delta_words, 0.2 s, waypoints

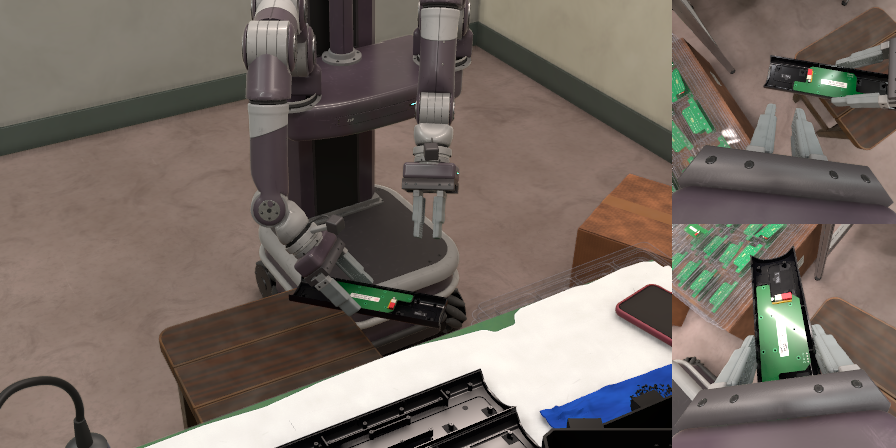R 18 1034 1333, 68 70 -22, -31 -1 -95, 71. L 147 950 1403, -8 78 -63, -96 12 27, 24. Camera 1547, -1 55 83, 100 2 0

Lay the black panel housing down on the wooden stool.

R left 73 down 21 near 35 cw 3 close 10 L right 19 up 11 away 49 tipaway 0
